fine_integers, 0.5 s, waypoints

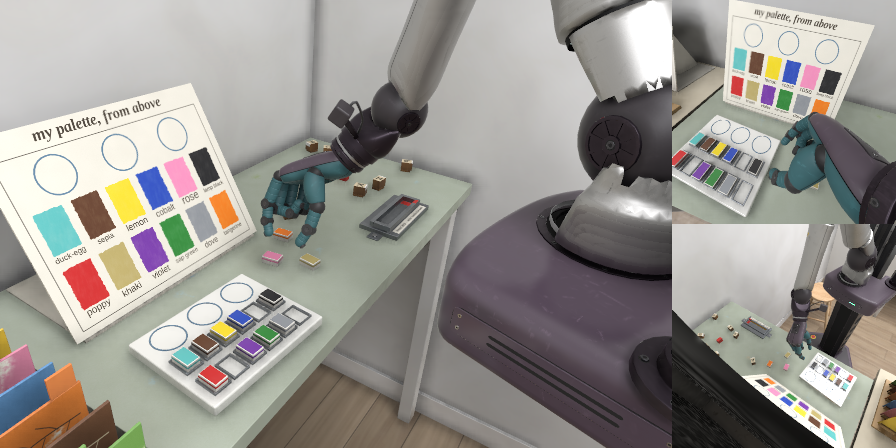R 441 103 107, -17 45 -87, 97 25 -5, 26, tips 15 18 124, 15 75 126, 6 44 74, -10 40 66, -21 39 60. Base. Camera -51 503 496, 60 -62 -50, -69 -72 6
44069,10261,10688,-16582,-21155,-3649,2576,1505,1841,12421,1540,7452,12564,578,4383,7422,-977,4030,6567,-2098,3875,5954,0,0,0

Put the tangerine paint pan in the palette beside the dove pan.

53409,1970,8133,-15923,-22786,-3365,2589,1519,1826,12421,1527,7470,12565,570,4385,7433,-981,4040,6520,-2074,3866,5960,4,0,-2
